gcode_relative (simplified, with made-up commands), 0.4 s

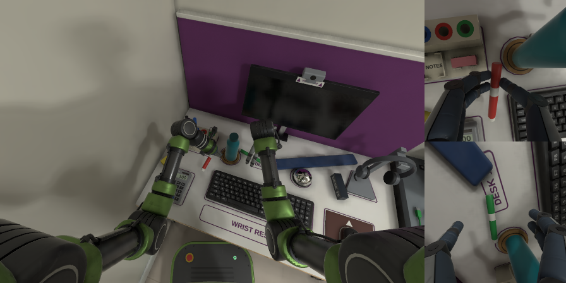R 547 -204 815, -9 6 -99, -82 56 10, 114, tips 0 -66 146, 12 65 147, -12 65 147. L 545 -2 825, 29 -19 -94, -53 -85 1, 11, tips 0 15 145, 12 -14 146, -12 -14 146. Base. Head 0 57. Camera 105 -1 1599, 54 0 -84, 0 -100 0

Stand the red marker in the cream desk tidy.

T1 G91 G1 X2.1 Y0.8 Z-10.3 A0.0 B0.0 C0.0 S78.7
T1 M100 (thumb) 0.0 12.1 0.6
T1 M100 (index) 0.0 -14.1 0.5
T1 M100 (middle) 0.0 -14.1 0.5
T2 G91 G1 X68.0 Y39.6 Z46.2 A-20.9 B-33.1 C21.1 S0.0
